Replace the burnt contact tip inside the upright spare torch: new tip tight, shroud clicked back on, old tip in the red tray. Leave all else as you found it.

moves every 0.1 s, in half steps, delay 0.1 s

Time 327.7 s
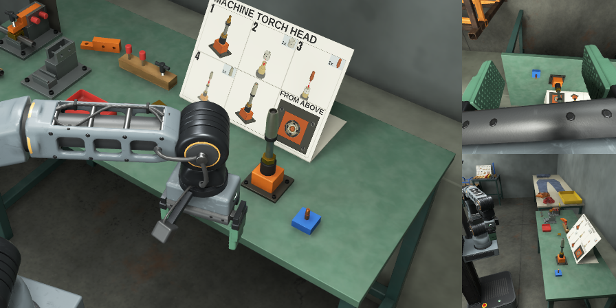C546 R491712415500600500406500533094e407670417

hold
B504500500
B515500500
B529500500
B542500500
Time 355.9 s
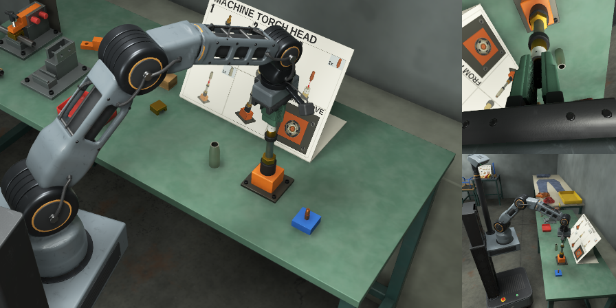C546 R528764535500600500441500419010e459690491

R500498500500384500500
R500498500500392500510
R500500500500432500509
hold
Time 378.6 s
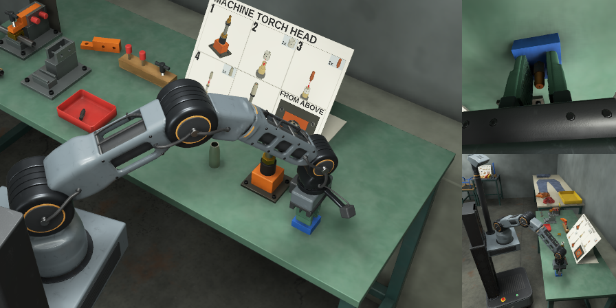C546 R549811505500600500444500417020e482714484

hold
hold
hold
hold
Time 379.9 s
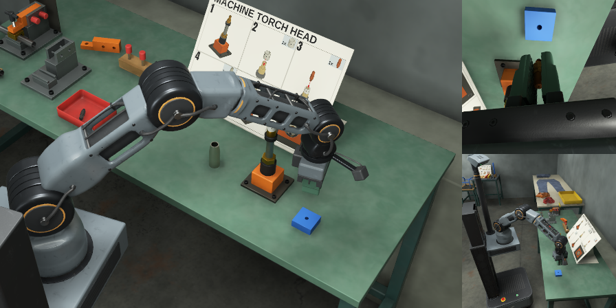C546 R549783505501600500470500405010e475702482

R488380517500456502500
R479388530500456500500
R469412548500460500500
R458436561500464500500
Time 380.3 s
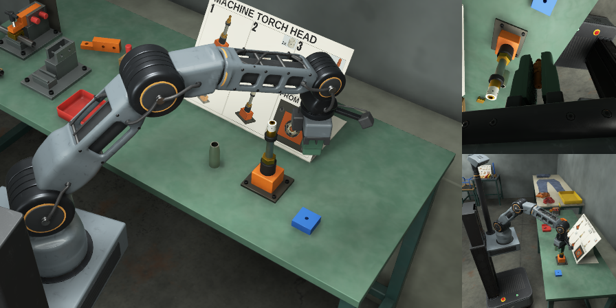C546 R545757509501600500503500400010e468693481

R446466578500466500500
R437488589500468500500
R443504583500478502500
R453514567500486502500
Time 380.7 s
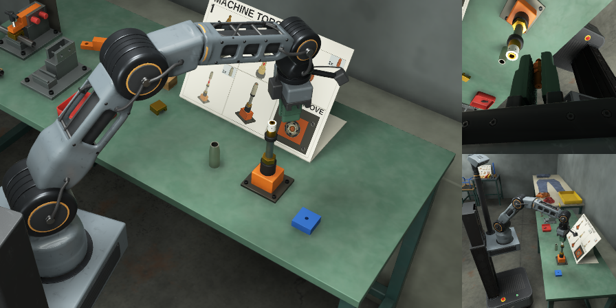C546 R533751526500600500528500404010e460688486

R470528543
R484536522500498500500
R495526509
hold
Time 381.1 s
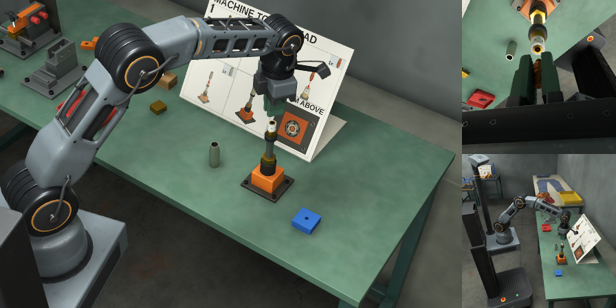C546 R528757534500600500532500405010e458688490

hold
hold
R500512500
R500524500
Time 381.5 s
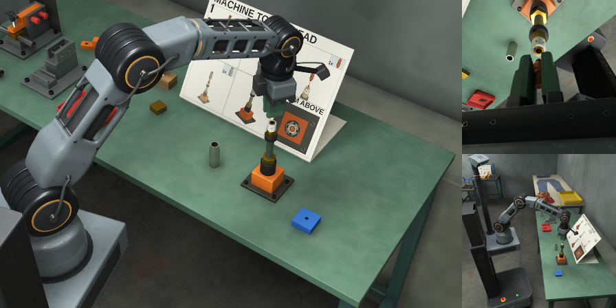C546 R528758535500600500532500405010e458689491

R500524500
R500518500
R498512498
R500508500
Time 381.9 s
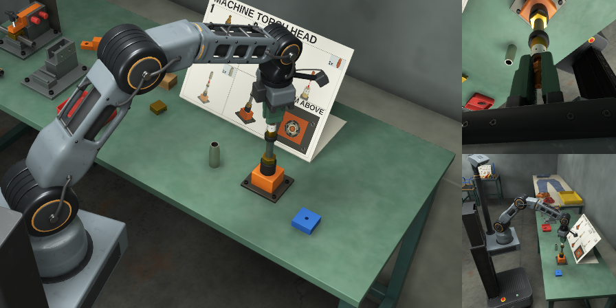C546 R527763535500600500532500405010e459689491

R500504500
hold
hold
R500502500500546500500
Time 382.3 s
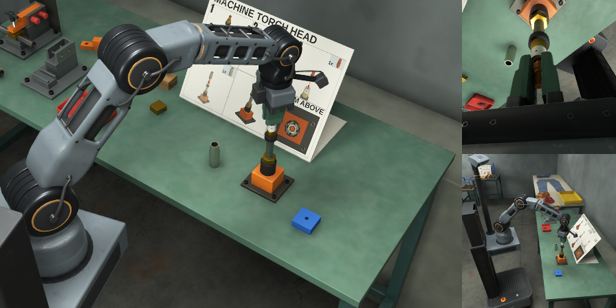C546 R527763535500600500532500405010e459690491

R500502500500592500500
R500502500500610500500
R500502500500610500500
R500502500500610500500
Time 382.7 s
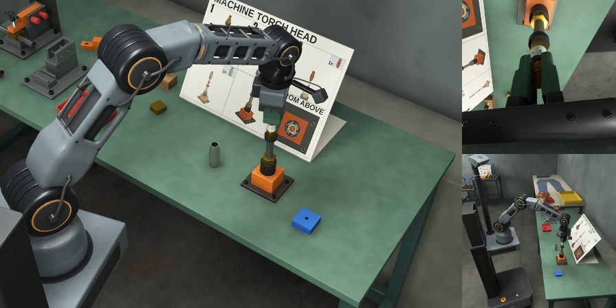C546 R527763535500600500469500405010e459690491

R500502500500610500500
R500502500500612500500
R502502500500612500500
R502502500500610500500
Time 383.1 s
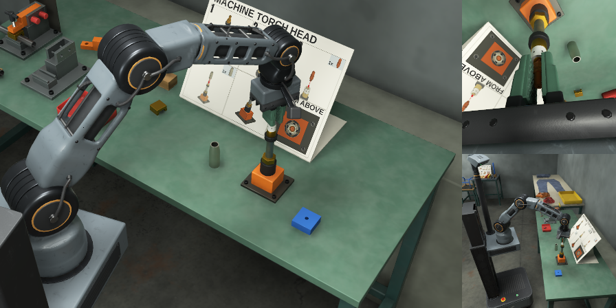C546 R528763535500600500409500459010e459690491

R502502500500610500500
R502502498500610500500
R502502498500610500500
R502502498500610500500
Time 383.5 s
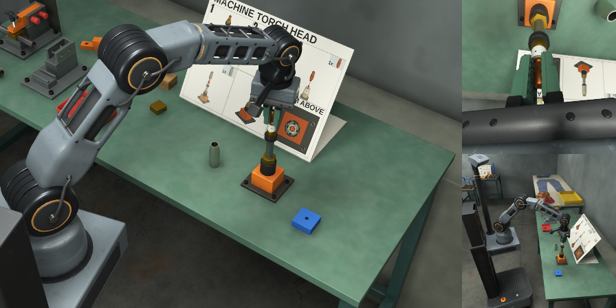C546 R528763535500600500408500539010e459690491

R502502498500610500500
R502502498500612500500
R502502498500612500500
R502502498500610500500
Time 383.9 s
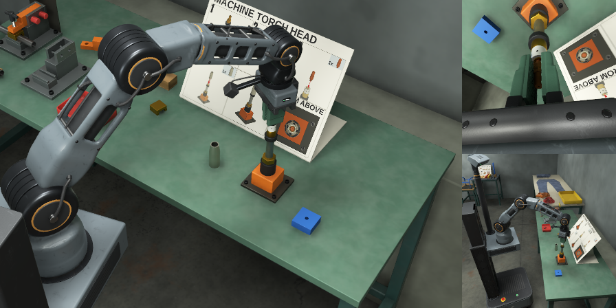C546 R528763535500600500467500594010e459690491

R500502498500610500500
R500502498500610500500
R500502498500610500500
R500502498500610500500
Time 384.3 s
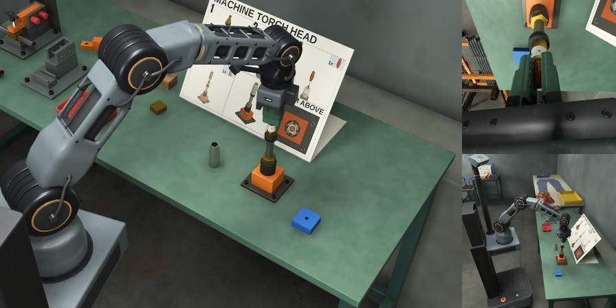C546 R528763535500600500547500588010e459690491

R500502498500610500500
R500502498500610500500
R500502498500610500500
R500502498500612500500
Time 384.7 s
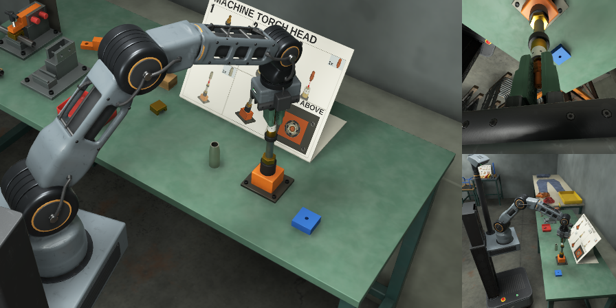C546 R528763535500600500597500525010e459690491

R500502498500612500500
R500502498500610500500
R500502498500602500500
R500502498500564500500
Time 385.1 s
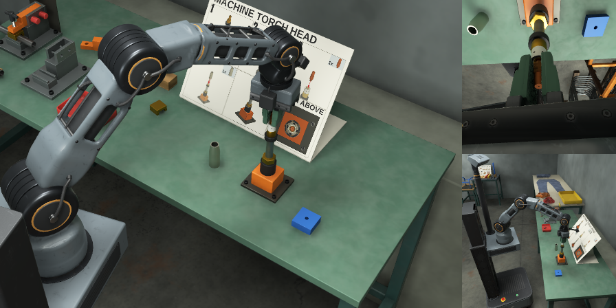C546 R527763535500600500584500446010e459690491

R500502498500524500500
hold
hold
R500500500500500500500
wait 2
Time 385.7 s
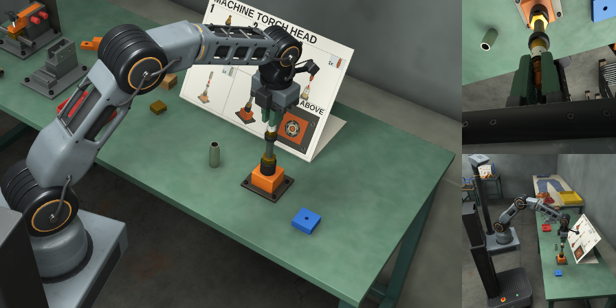C546 R527763535500600500572500431010e459690491

hold
R500500500500500500510
R500500500500500500509
hold
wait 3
